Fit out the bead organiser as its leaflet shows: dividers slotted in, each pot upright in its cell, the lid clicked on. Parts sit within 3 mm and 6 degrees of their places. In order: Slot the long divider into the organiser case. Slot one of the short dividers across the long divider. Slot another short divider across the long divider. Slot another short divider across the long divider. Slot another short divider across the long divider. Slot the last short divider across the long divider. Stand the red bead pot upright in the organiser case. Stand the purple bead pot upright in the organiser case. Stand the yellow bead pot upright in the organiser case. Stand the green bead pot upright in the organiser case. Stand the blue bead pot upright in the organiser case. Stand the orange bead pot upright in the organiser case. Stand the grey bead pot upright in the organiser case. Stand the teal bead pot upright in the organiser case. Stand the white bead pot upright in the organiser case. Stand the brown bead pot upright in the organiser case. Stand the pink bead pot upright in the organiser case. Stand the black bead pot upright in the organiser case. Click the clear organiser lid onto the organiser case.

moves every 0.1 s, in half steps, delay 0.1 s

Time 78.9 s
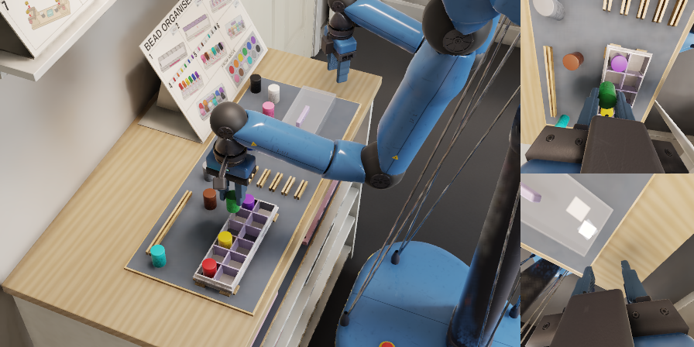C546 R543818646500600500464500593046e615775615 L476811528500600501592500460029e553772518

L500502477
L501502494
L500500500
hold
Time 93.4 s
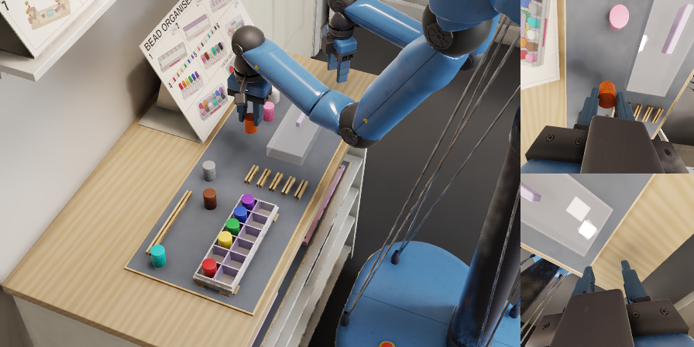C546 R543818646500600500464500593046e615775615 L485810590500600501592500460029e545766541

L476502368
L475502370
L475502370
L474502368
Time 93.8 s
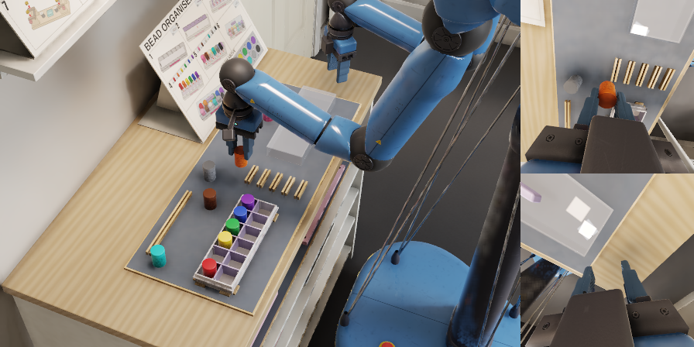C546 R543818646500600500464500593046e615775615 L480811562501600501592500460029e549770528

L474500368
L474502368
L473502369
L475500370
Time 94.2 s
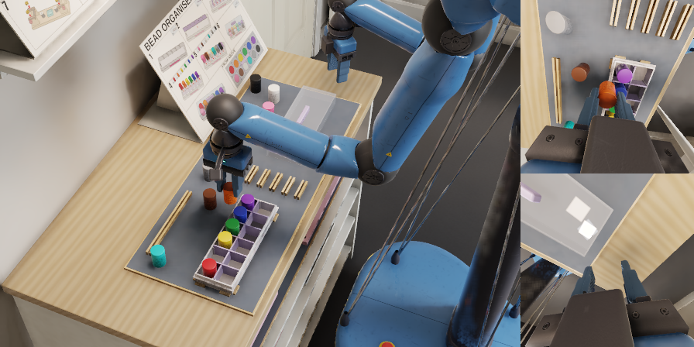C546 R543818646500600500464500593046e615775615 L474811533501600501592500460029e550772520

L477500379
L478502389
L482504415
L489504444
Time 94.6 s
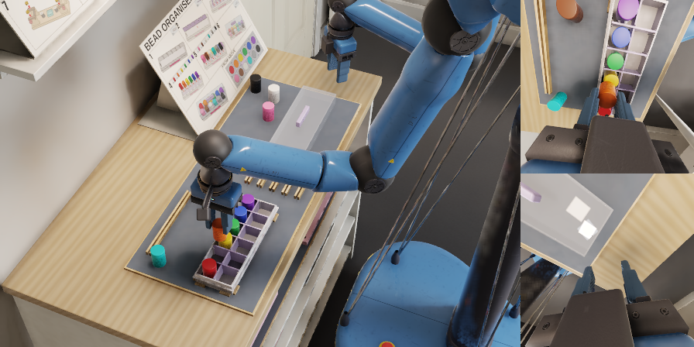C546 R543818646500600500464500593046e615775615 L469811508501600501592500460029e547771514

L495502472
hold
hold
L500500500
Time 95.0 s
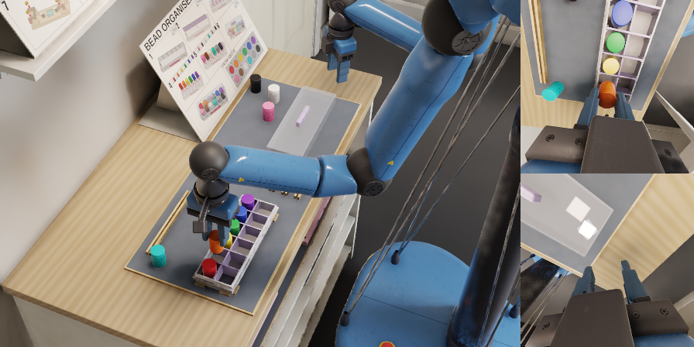C546 R543818646500600500464500593046e615775615 L468811503501600500592500460029e545770512

L500504500
L500520500
L500538500
L500546500
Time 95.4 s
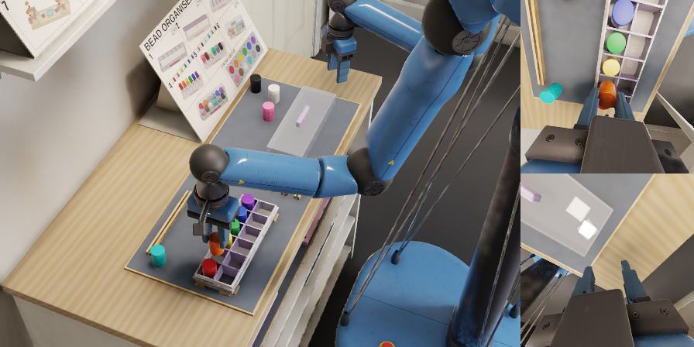C546 R543818646500600500464500593046e615775615 L468815503501600500592499460029e546770512

L502546500
L502536500
L500524500
L500512500
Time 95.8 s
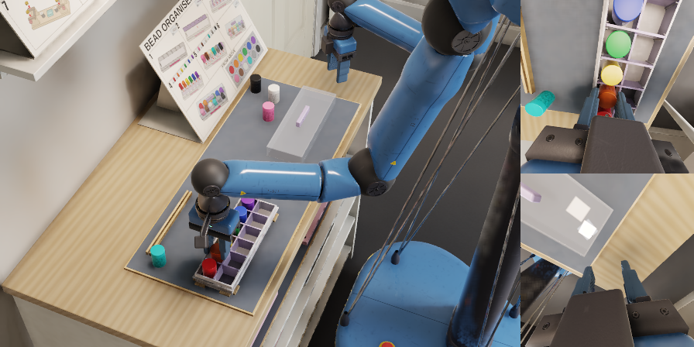C546 R543818646500600500464500593046e615775615 L468824503501600500592499460029e547771512

hold
hold
hold
L500504500500500500517
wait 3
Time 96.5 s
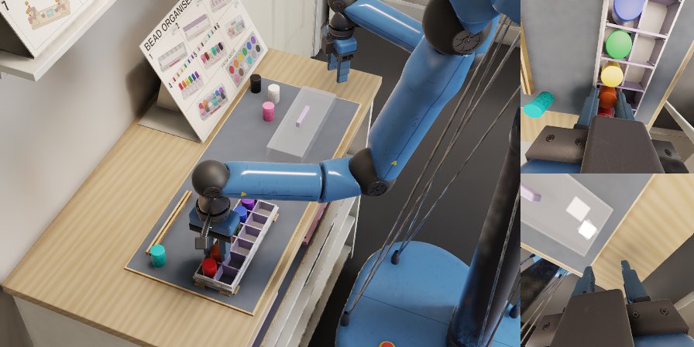C546 R543818646500600500464500593046e615775615 L468824503500600500592500460029e547771512

hold
hold
L500488500
L502470500
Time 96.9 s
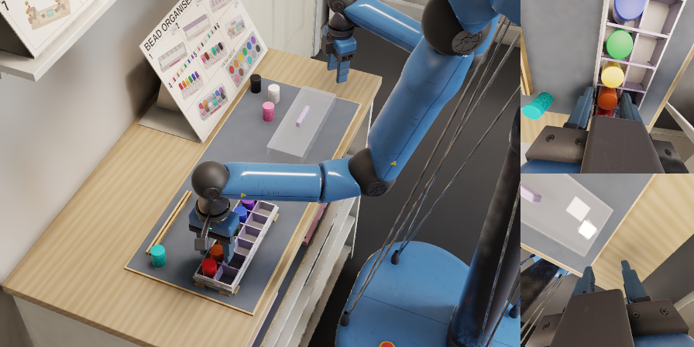C546 R543818646500600500464500593046e615775615 L468825503500600500592500460046e547771512

L499464520500494500500
L495474554500484500500
L491484586500472500500
L488492606500462500500
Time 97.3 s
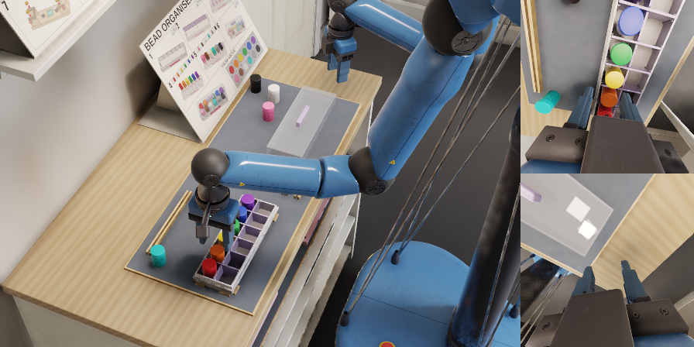C546 R543818646500600500464500593046e615775615 L468819506500600500593500463046e547771513

L487498616500456500500
L488500621500452500500
L489500619502450500500
L489498619502452500500
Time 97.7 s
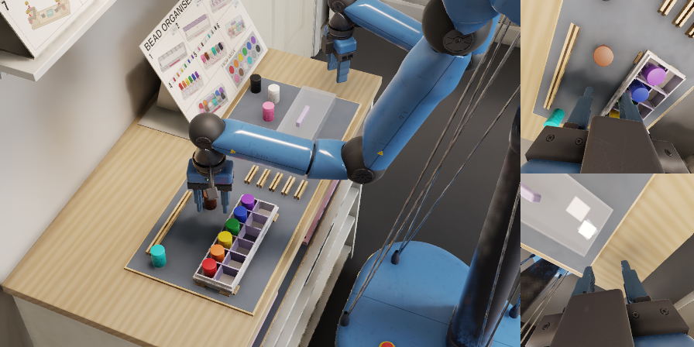C546 R543818646500600500464500593046e615775615 L465818533500600499600500497046e543769520

L490498615502456500500
L489500602502464500500
L492502581502474499500
L495504554500484498500
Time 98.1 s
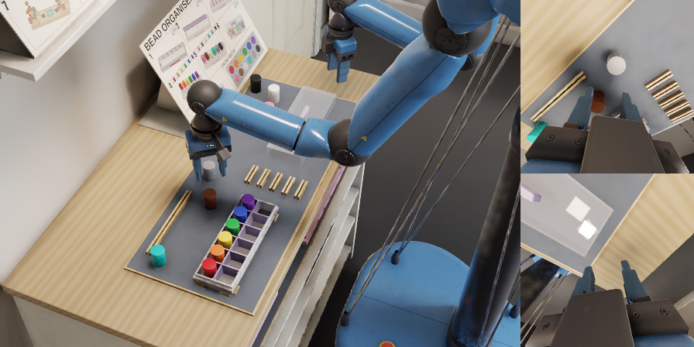C546 R543818646500600500464500593046e615775615 L462818558500600500596500529046e537766529

L497504530500492500500
L499502510
hold
hold
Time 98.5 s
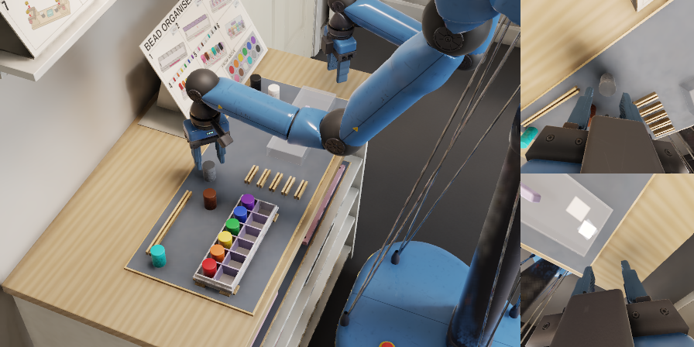C546 R543818646500600500464500593046e615775615 L462819566500600500593500537046e534764533

hold
L500508500
L500516500
L500520500
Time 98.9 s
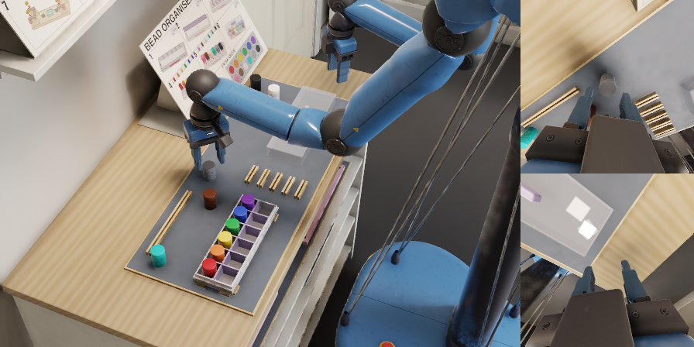C546 R543818646500600500464500593046e615775615 L462819566500600500593500537046e534764533

L500520500
L500518500
L500516500
L500510500
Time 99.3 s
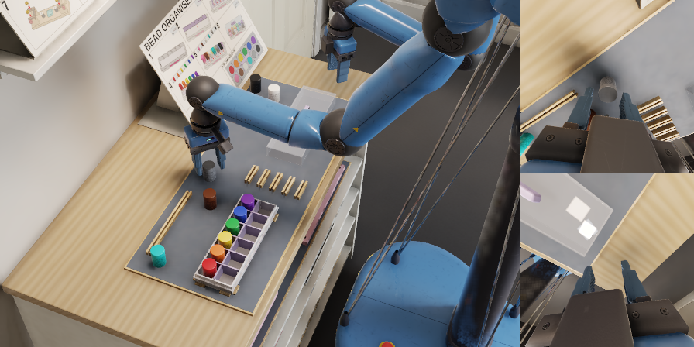C546 R543818646500600500464500593046e615775615 L462824566500600500593500537046e534764533

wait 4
L500500500500500500460
L500500500500500500460
L500498500500500500460
hold
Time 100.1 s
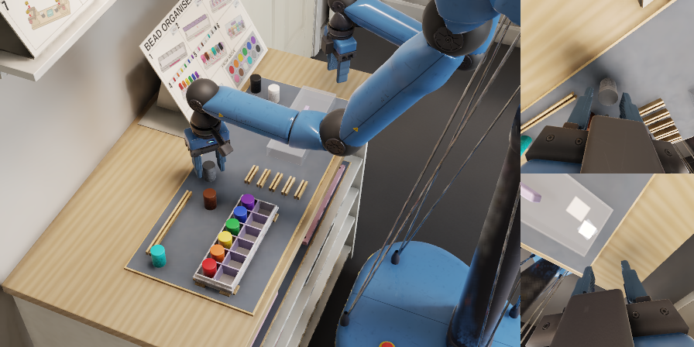C546 R543818646500600500464500593046e615775615 L462825566500600500593500537046e534764533

hold
L500500498500500500469
hold
hold
L500490500
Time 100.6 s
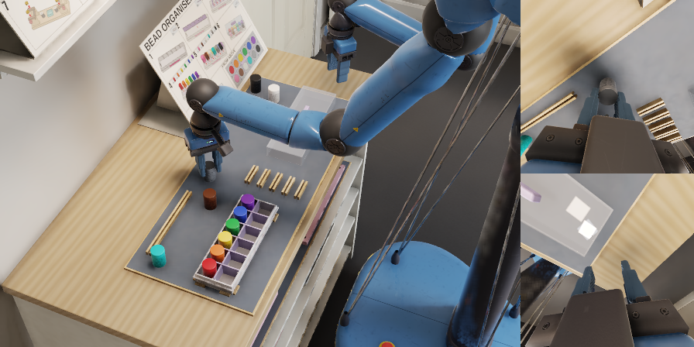C546 R543818646500600500464500593046e615775615 L462825566500600500593500537029e534764533

L500472500
L505450495
L512434485
L526442463
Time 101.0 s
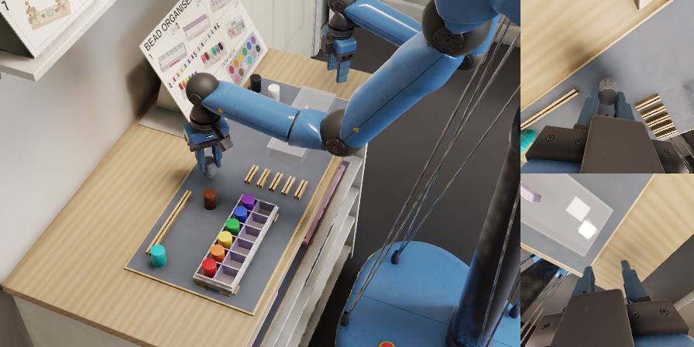C546 R543818646500600500464500593046e615775615 L462819566500600500593500537029e535764533

L542464439
L553484423
L556496417
L558502416
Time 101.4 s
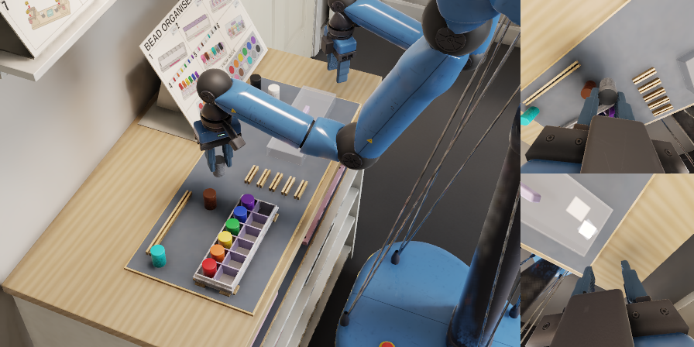C546 R543818646500600500464500593046e615775615 L470810554500600500593500537029e543769526

L558502418500500500500
L557502420
L552502424
L545502437
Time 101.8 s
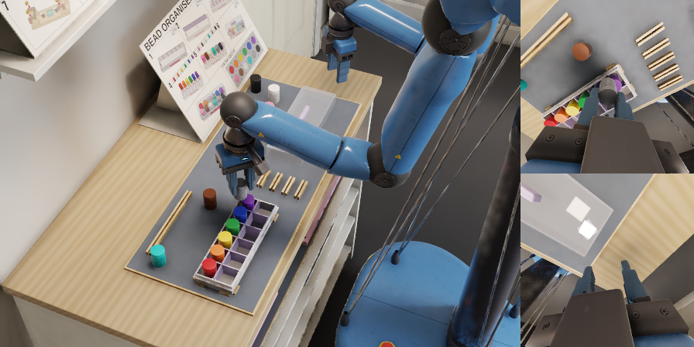C546 R543818646500600500464500593046e615775615 L482811536500600501593500537029e558773519

L532504454
L519504472
hold
hold
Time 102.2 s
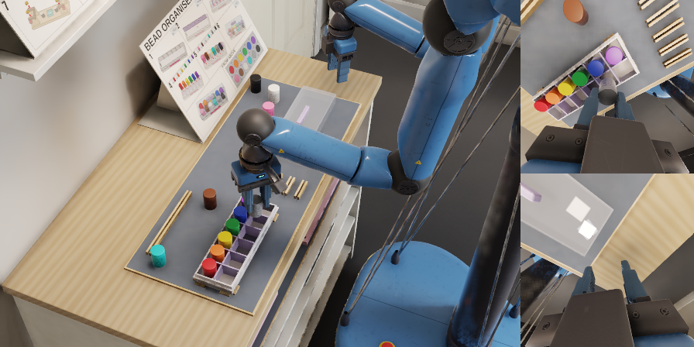C546 R543818646500600500464500593046e615775615 L490811526500600501593500537029e566775516

hold
hold
L500512500
L500528500
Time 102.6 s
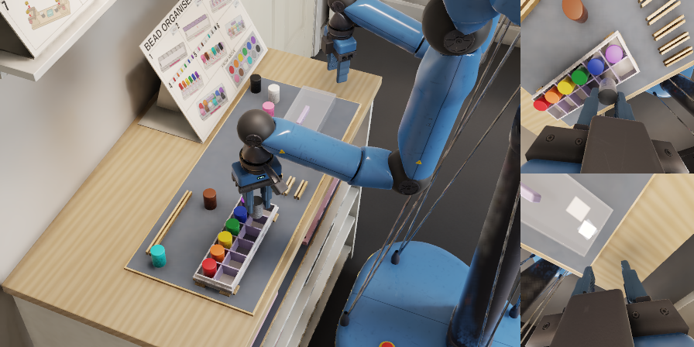C546 R543818646500600500464500593046e615775615 L490811525500600500593500537029e566775516

L500538500
L500540500
L502536500
L502530500
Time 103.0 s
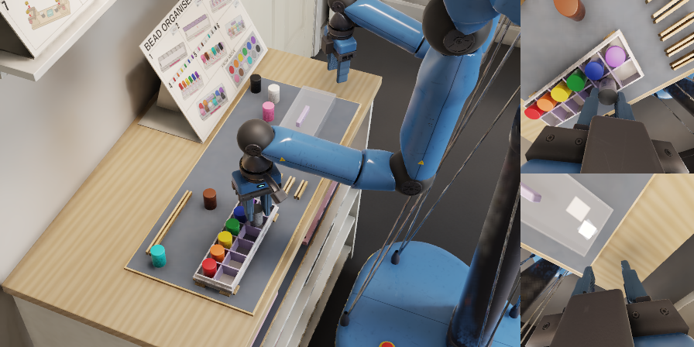C546 R543818646500600500464500593046e615775615 L490819525500600500593500537029e568775516

L500524500
L500518500
hold
hold
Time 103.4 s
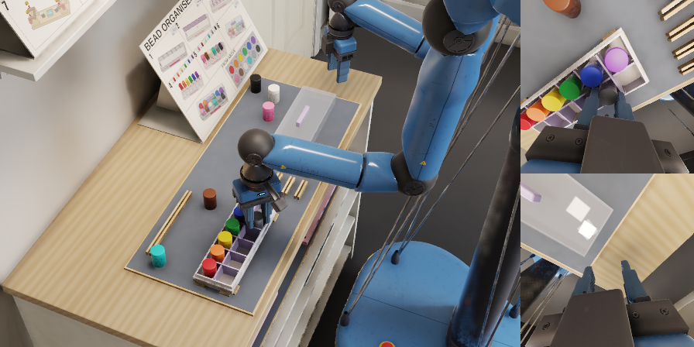C546 R543818646500600500464500593046e615775615 L490824525500600500593500537029e569775516

L500504500500500500517
hold
hold
hold
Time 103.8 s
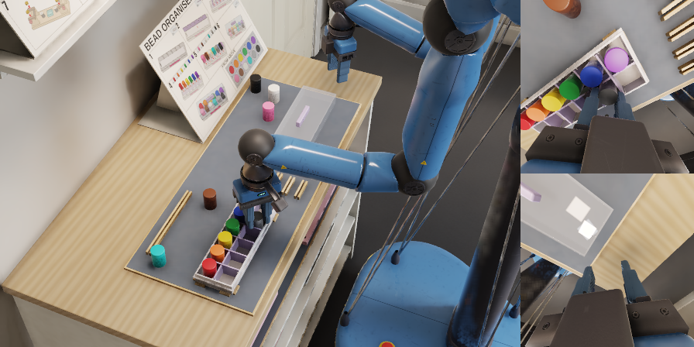C546 R543818646500600500464500593046e615775615 L490824525500600501593500537036e569775516

hold
hold
L500496498
L500482498
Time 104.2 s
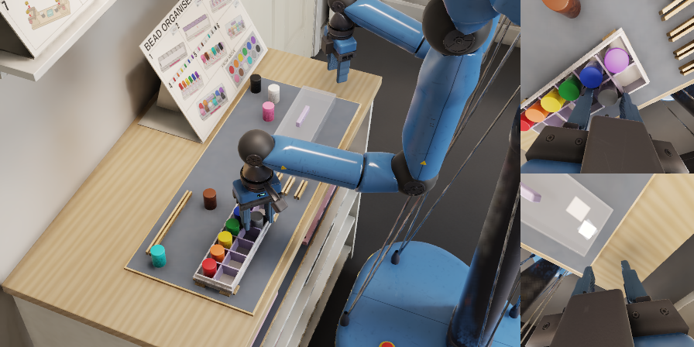C546 R543818646500600500464500593046e615775615 L490825525500600500593500537046e569775516

L496468499
L472468489
L444478476
L418490465
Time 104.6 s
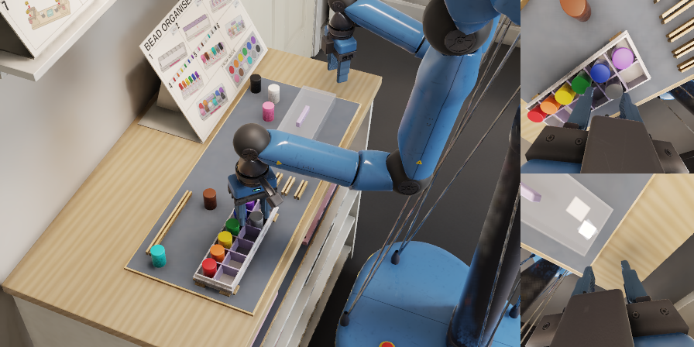C546 R543818646500600500464500593046e615775615 L487820524500600500593500537046e566774516

L401496459
L395498457
L395498457
L396498455
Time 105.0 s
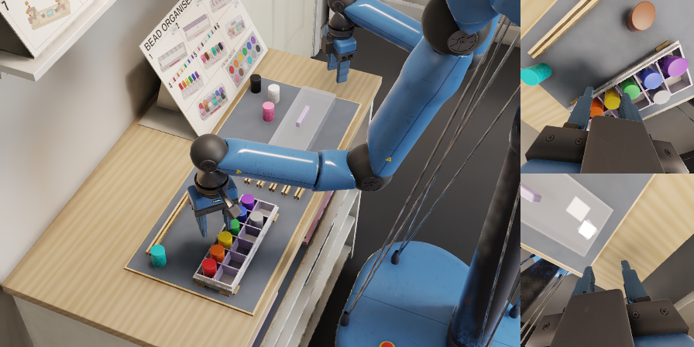C546 R543818646500600500464500593046e615775615 L464818514500600501593499537046e546771515

L398498456
L409498460
L422500466
L444502478
